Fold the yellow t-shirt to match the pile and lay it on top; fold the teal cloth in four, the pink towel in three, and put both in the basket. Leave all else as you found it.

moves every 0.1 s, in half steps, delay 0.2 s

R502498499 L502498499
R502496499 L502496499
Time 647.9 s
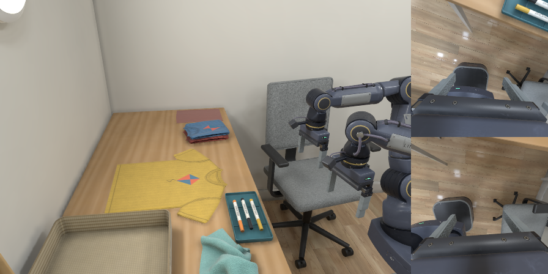C526 R596648497500600500469500595110e674585507 L597640423500600500469500595110e666592388

R502490499e500492500 L502490499e500492500
R503480497e500482500 L502482499e500480500
R503470497e500472500 L504472499e500470500
R502464499e500464500 L503466497e500464500
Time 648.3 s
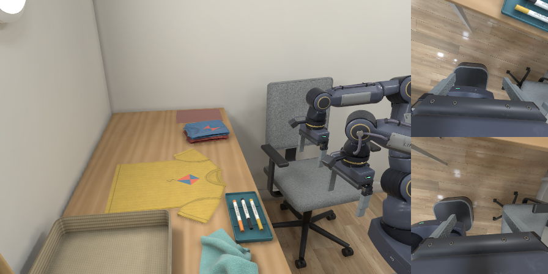C526 R596646497500600500469500595110e674583507 L597638423500600500469500595110e666590389

R502456499e500458500 L501456498e500460500
R502450499e500456500 L502450499e498458501
R502446499e500458500 L502446499e498460501
R502450499e500460500 L502450499e498460501
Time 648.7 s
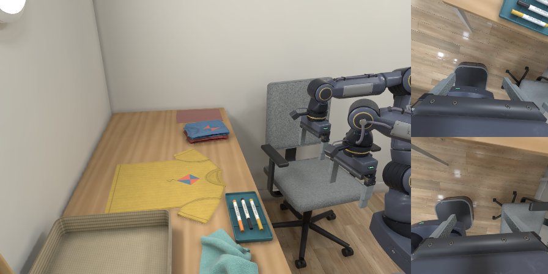C526 R596638497500600500469500595110e674577507 L597630423500600500470500595110e666584389

R501454498e500458500 L504454499e500458500
R501456498e500458500 L504458499e500458500
R504458499e500460500 L501458498e500460500
R504460499e500460500 L501460498e500460500
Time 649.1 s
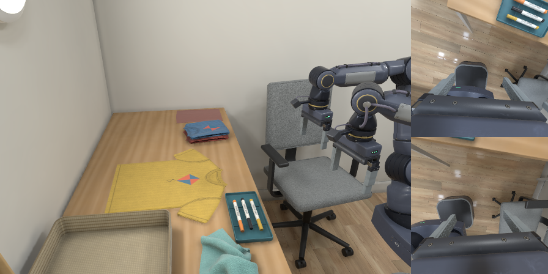C526 R596628497500600500469500595110e674568507 L597620423500600500470500595110e666575389

R502456499e500458500 L502456499e500458500
R501458498e498458501 L504458499e500458500
R501456498e500458500 L504458499e500460500
R502458499e499458498 L502458499e500460500
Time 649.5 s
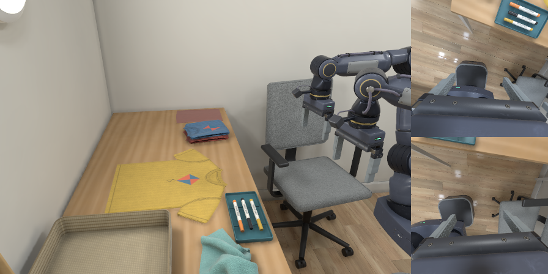C526 R596618497500600500469500595110e674557507 L597610423500600500469500595110e666563389

R504458499e500458500 L502458499e500458500
R504458499e500458500 L502456499e500458500
R502458499e500458500 L503458497e500458500
R502456499e500458500 L503458497e500458500
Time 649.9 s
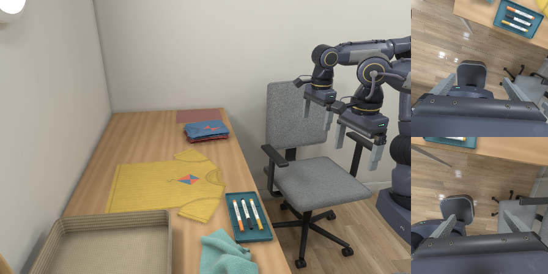C526 R596609497500600500469500595110e674548507 L597601423500600500469500595110e666554389

R503454497e500458500 L504454499e500458500
R504458499e500458500 L502458499e500460500
R502458499e500458500 L502458499e500460500
R502456499e498458501 L504456499e500460500
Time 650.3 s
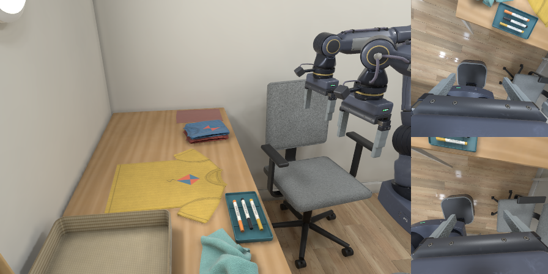C526 R596601497500600500469500595110e674541507 L597593423500600500470500595110e666548389

R503454497e500458500 L504456499e500458500
R503456497e500458500 L503458497e500458500
R502458499e500458500 L501458498e500458500
R502460499e498458501 L502458499e500460500
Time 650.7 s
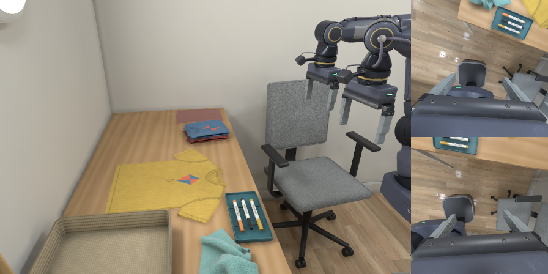C526 R596592497500600500469500595110e674532507 L597584423500600500469500595110e666539389

R504456499e500458500 L502456499e498460501
R504456499e500458500 L504458499e499458498
R504464499e499460498 L504466499e501458498
R501472498e498462499 L503472497e501462498
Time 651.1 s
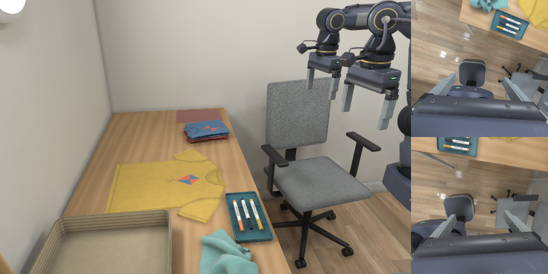C526 R596583497500600500469500595110e674523507 L597575423500600500470500595110e666529389

R501482498e498474501 L501480498e500474500
hold
R504496499
hold
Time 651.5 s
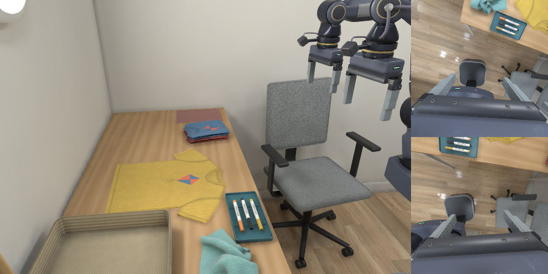C526 R596578497500600500469500595110e674515507 L597570423500600500469500595110e666522388

L504496499
hold
hold
B503498499
B509493497
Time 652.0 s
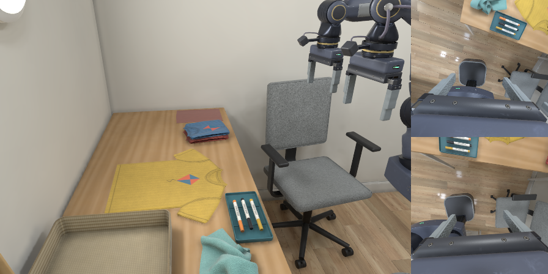C526 R596578497500600500469500595110e674515507 L597570423500600500470500595110e666522389

B516487494
B524482491
B531477488
B537472486
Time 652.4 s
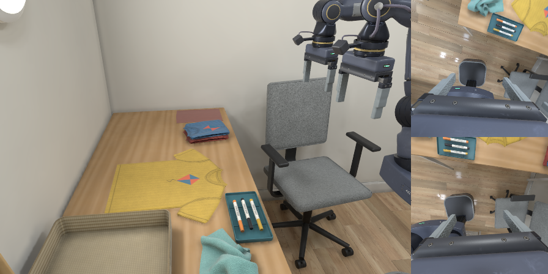C526 R592578500500600500471500596110e671515509 L591570426500600500471500596110e661522391

B543467484
B546464482
B550460481
B553458480
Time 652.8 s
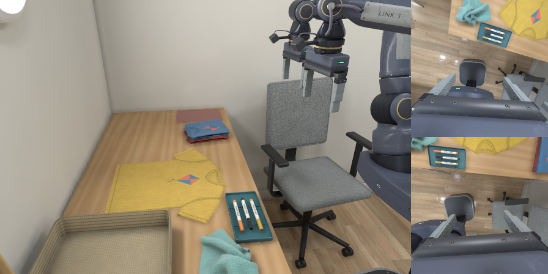C526 R575578512500600500475500597110e655515517 L571570438500600500475500597110e641522399

B553458479
B554458479
B556457479
B554458480
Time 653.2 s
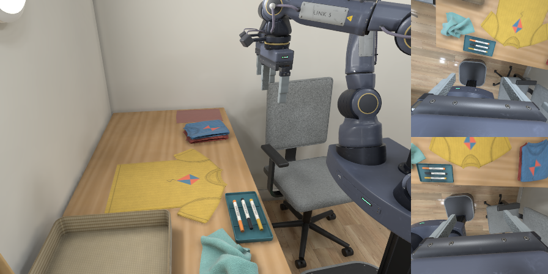C526 R550578533500600500482500598110e629515534 L541570460500600500482500598110e606522417

B551460480
B545465482
B542467484
R501498498 B536472487
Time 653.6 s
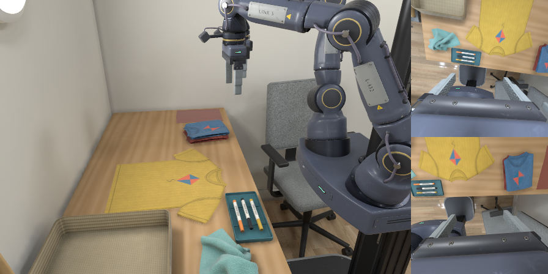C526 R530578553500600500487500599110e609515548 L516570480500600500488500599110e579522433

B530477488
B523483491
B516488494
B509493497
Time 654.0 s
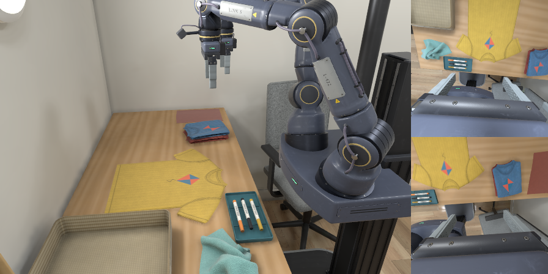C526 R518578565500600500491500600110e597515557 L502570492500600500491500600110e563522443

hold
hold
hold
R499504498500486500495 L501506498500514500495
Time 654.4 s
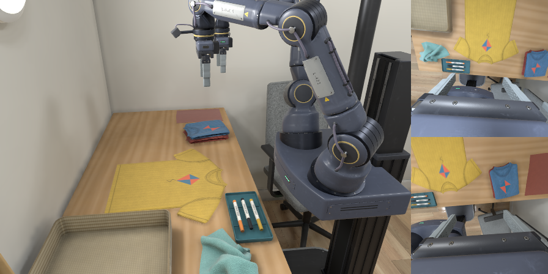C526 R516578567500600500491500600110e595515559 L500570494500600500492500600110e560522445

R498512494500472500490 L501514498500526500490
R497522490500468500500 L502524493500530500500
R496530487500468500485 L506532490500532500494
R493540483500468500500 L505544488500532500500
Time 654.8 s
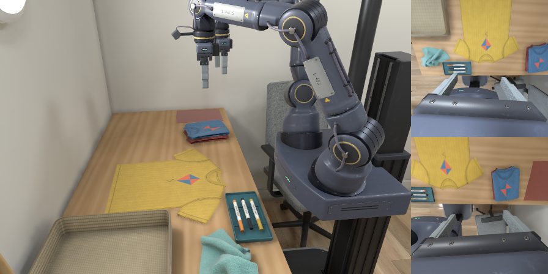C526 R516581566500600500475500597110e594515559 L500573494500600500507500600100e560522444

R490550480500466500491 L505556488500532500495
R490558478500468500500 L504564486500530500500
R489566476501468502495 L508572485500532500495
R487572475501468502500 L508578483502532501500
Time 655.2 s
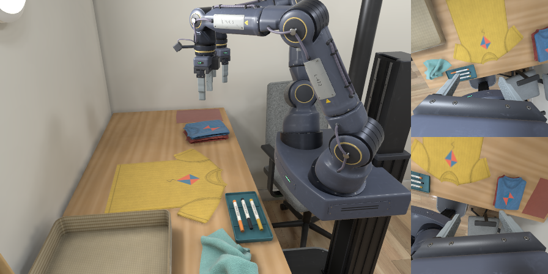C526 R513592562501600500453501588090e589515559 L501585492500600499530501595090e559521440

R486576473500468500495 L507584481502532501495
R486580471500468500500 L507588481500532500500
R484582471501468502495 L508590483500532500495
R483584469501468502500 L507592481500530500500
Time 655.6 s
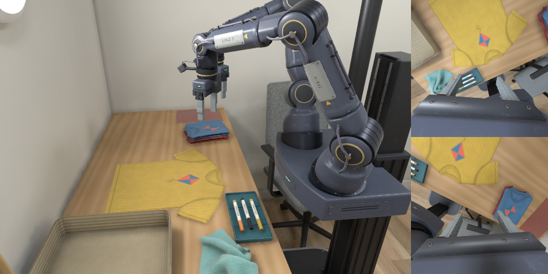C526 R510606557501600500435501576080e583516560 L502601489500600500550500587080e558522438

R483584469500468500495 L507592481500530500495
R483584469500466500500 L507592481500532500500
R485584469501466502495 L507594481500532500495
R486578471501468502500 L507588481501530502500
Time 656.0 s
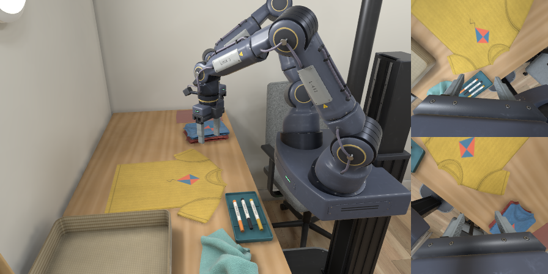C526 R506627550501600500417501555070e566520560 L503624485501600500571500570070e551526437

R486576473500468500494 L507584481501530502495
R486574473498468501500 L508582483500532500500
R485568475499468502495 L506574486500532500495
R488558479501468502500 L507566488502530499500
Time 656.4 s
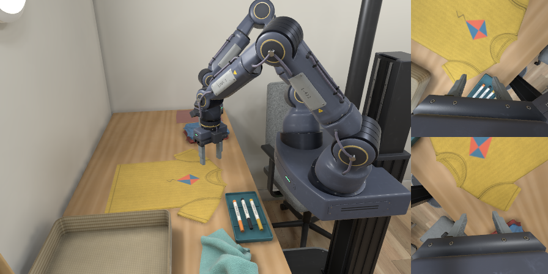C526 R502645544501600500406501533059e551527559 L504643481500600499586500552060e543533438

R491552482501468502495 L507558488502530499494
R493546483500468500500 L505550488501532502500
R494536487500468500495 L504538491501532502495
R495524491501468502500 L505528495500532500500
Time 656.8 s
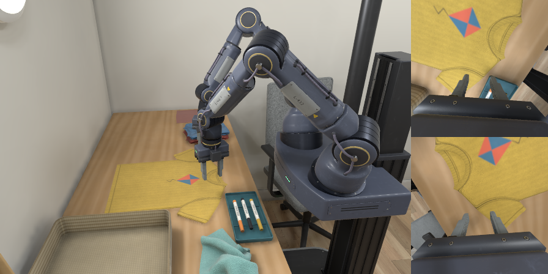C526 R500656541500600500401500513049e542532558 L505655479501600500594499534049e538538438

R498512492501470502500 L501516496500528500500
R501504496500480500500 L501508498500518500500
hold
hold
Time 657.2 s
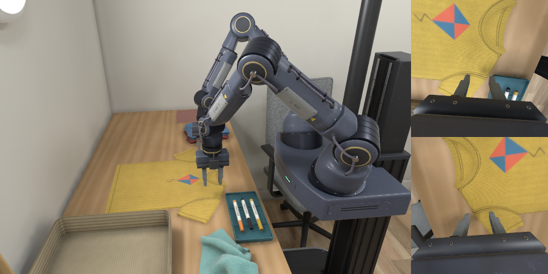C526 R498661539500600500401500490044e537536559 L505661478500600500599500512044e534542437

L501498498501500502500
hold
hold
hold
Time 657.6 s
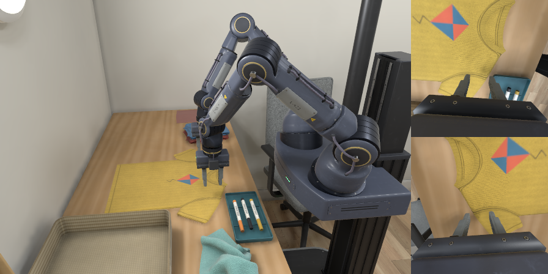C526 R498661539500600500401500489044e537537559 L505661478500600500599500511044e534542437

L502498499
hold
L502496499
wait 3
R501518498 L504520499
R501538498 L506540498
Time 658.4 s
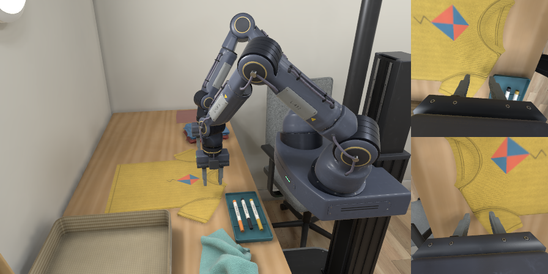C526 R498661539500600500401500489044e537537559 L505661478500600500599500511044e534542437

R500542500 L504544499
R500536500 L504538499
R502530499 L506530498500500500500
R499524498 L503524497
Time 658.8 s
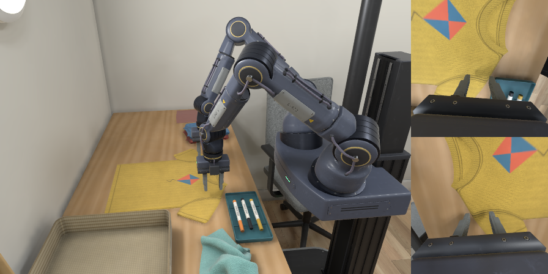C526 R498668539500600500401500489044e532542558 L505668478500600500599500511044e531547440

R499516498 L501518498
R502512499 L501512498
R502508499 L502508499
R502508499 L502508499
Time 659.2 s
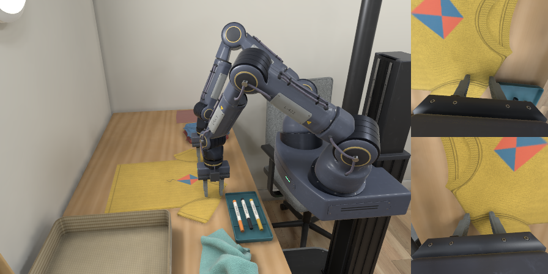C526 R498673539500600500401500489044e529544557 L505673478500600500599500511044e530549441

L504508499
R502506499
hold
hold
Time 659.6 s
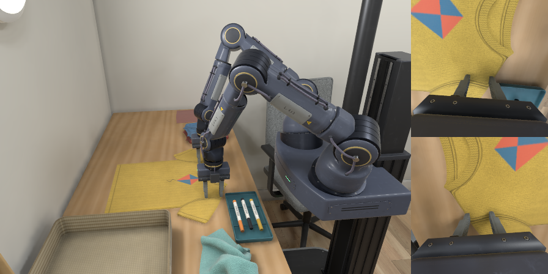C526 R498674539500600500401500489044e528545557 L505674478499600500599501511044e529550442

R504508499500500500493 L504510499499500498494
hold
hold
hold
hold
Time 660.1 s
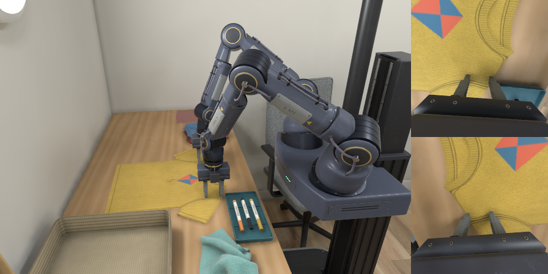C526 R498674539499600500401499489038e528545557 L505674478500600500599500511044e529550442

L504510499
R504508499499500498495 L504510499499500498494
hold
hold
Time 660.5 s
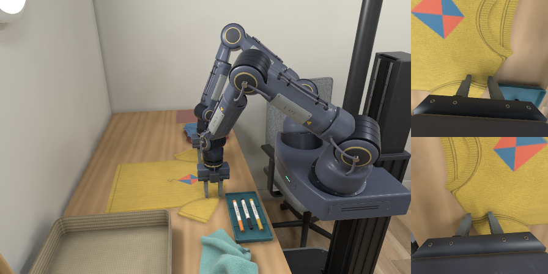C526 R498674539499600500401499489033e528545557 L505674478499600500599501511033e529550442

hold
R504508501502500499494 L506510498499500498494
hold
hold
R504508501499500498500
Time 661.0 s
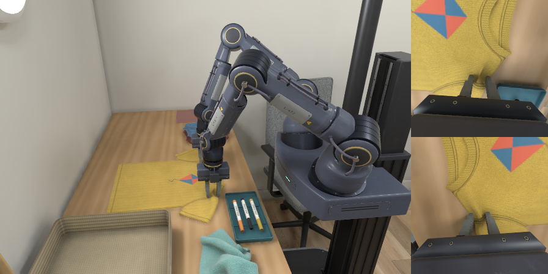C526 R498674539499600500401499489027e528545557 L505674478499600500599501511027e529550442

R504508501499500498494 L506510498499500498493
hold
hold
hold
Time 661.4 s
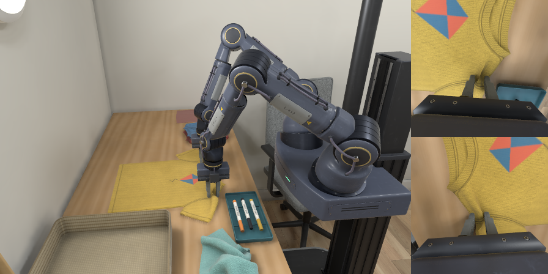C526 R497674539499600500401499489022e528545557 L505674478499600500599501511021e529550442

R506508500501500498494 L506510498499500498495
hold
hold
hold
R506508500500500500494 L505510496499500498493
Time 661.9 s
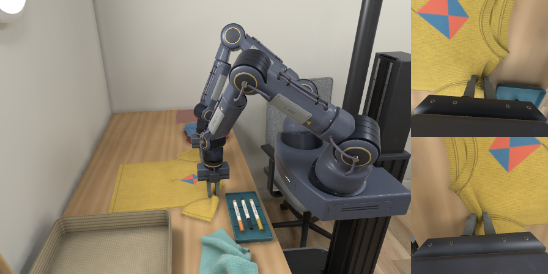C526 R498674539499600500401499489017e528545557 L505674478499600500599501511017e529550442

hold
hold
hold
R504508501501500498496 L506510498499500498497
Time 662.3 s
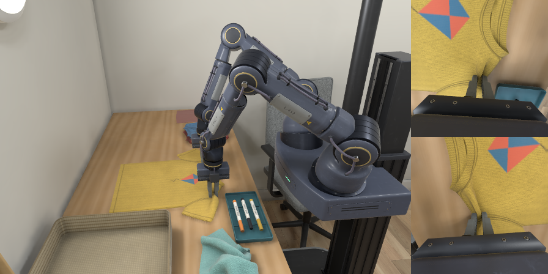C526 R498674539499600500401499489012e528545557 L505674478500600500599500511011e529550442

L506510498499500498497
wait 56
R504506499 L505508496
R504500499 L503502497
R502488499 L501490498
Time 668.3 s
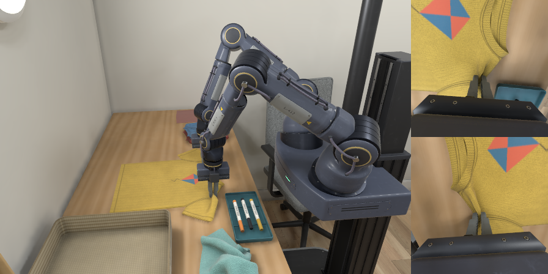C526 R498674539499600500401499489007e528545556 L505674478500600500599500511007e529550442

R500474500 L499476498
R500464500500502500495 L499466498500500500495
R499460498 L498462499
R498458499 L495460497
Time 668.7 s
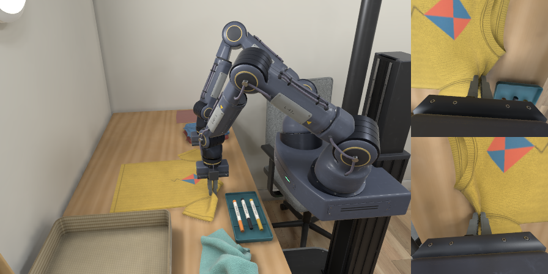C526 R497670539500600500401500490006e531542557 L505670478500600500599500511006e531548440

R496462499 L496462499
R498468499 L498468499
R500478500 L498476499
R502488499 L499486498
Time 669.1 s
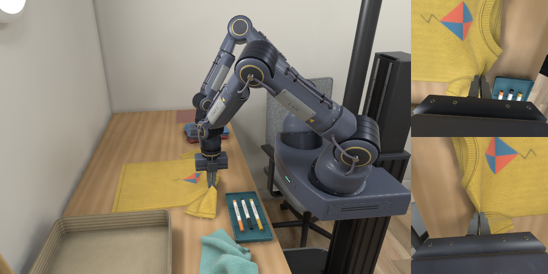C526 R496661539500600500401500490003e536538559 L504662478500600500599500511004e533543437

hold
R499498498
hold
hold
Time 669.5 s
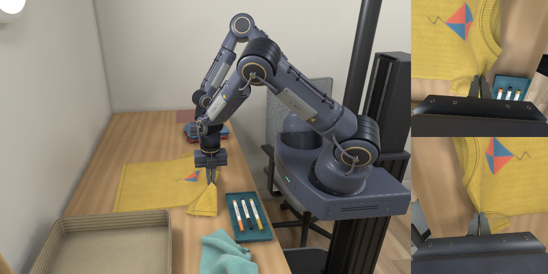C526 R496660539500600500401500490003e537537559 L503660478500600500599500511004e534543436

R502498499500500500500
hold
L501500498
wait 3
R499492498 L499492498
R498480499 L499482498
R495464497 L498466499
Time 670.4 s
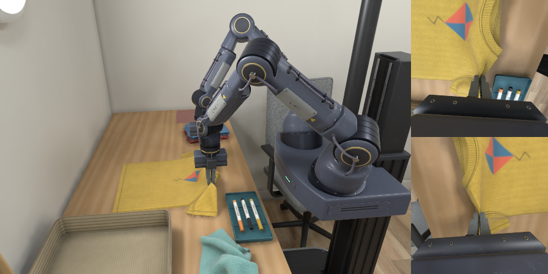C526 R496659539500600500401500490003e537537559 L503660478500600500599500511004e534542436

R493452498 L493452498
R489440497 L491440496
R484430496 L489428497
R486424496 L489422497
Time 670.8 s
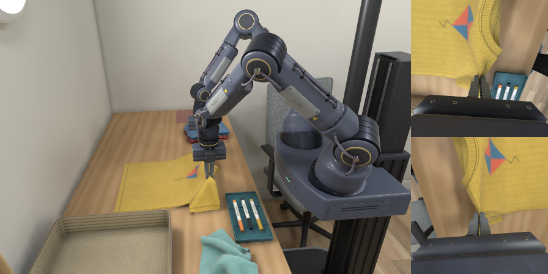C526 R494650539500600500401500490003e542533560 L501650478500600500599500511004e537538433

R486420496 L486420496
R487418497 L486418496
R489420497 L486420496
R491426496 L486426496
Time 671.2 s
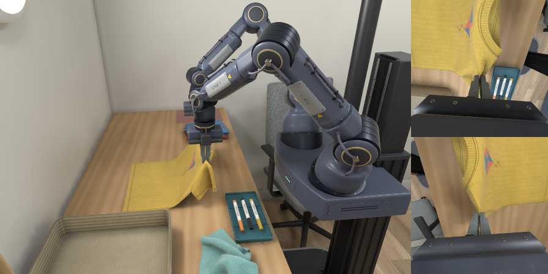C526 R491635538500600500401500490003e548528560 L498635477500600500599500511004e542533430

R493430496 L486430496
R497436497500502500500 L486436496500502500500
R499438498500506500500 L486440496500506500500
R499440496500508500500 L486440494500508500500
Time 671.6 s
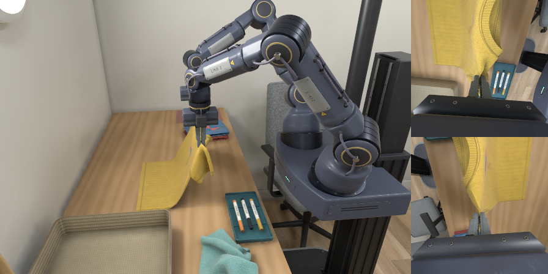C526 R489617538500600500400500490003e556524559 L495618476500600500599500510004e547529427

R500440494500508500500 L486440494500508500500
R500440494502508499500 L485440492500508500500
R500440494502508499500 L483440492500508500500
R502442493500508500500 L483442492500508500500
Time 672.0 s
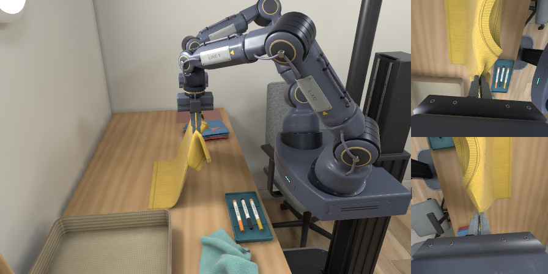C526 R488605537500600500400500496003e560521558 L491605475500600500600500504004e549528426

R502444493500508500500 L483444492500508500500
R502444493500508500500 L483446492500508500500
R502450491500508500500 L483450492500508500500
R502454491500508500500 L485454492500508500500
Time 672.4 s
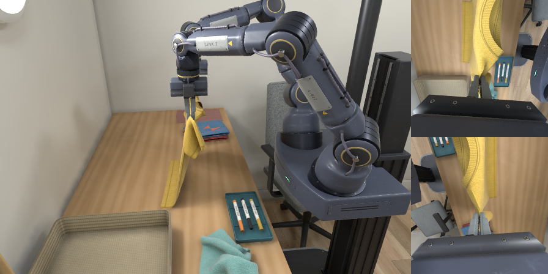C526 R488594536500600500400500501003e562520558 L487594474501600500600499499004e549528426

R502458491500508500500 L485458492498508501500
R507460490500512500500 L483462490499512502500
R513462486500516500500 L483464490501516502500
R522464481500518500500 L482464488500518500500
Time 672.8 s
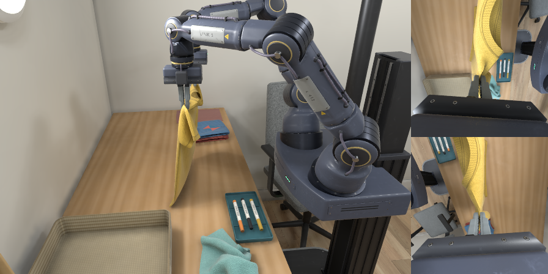C526 R488584534500600500400500509003e564519557 L483584472500600500600500492004e547529428

R528466480500518500500 L480466489500518500500
R528470480502516499500 L481470491500518500500
R528472482502518499500 L483474490500518500500
R523480485500518500500 L487480491500518500500
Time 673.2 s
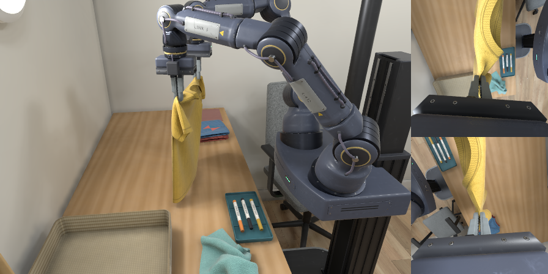C526 R493576530500600500402500521003e567518556 L478576470501600500598499478004e544531430

R516486489500516500500 L494488493501516502500
R511492495500510500500 L499494496501510502500
hold
R502500499
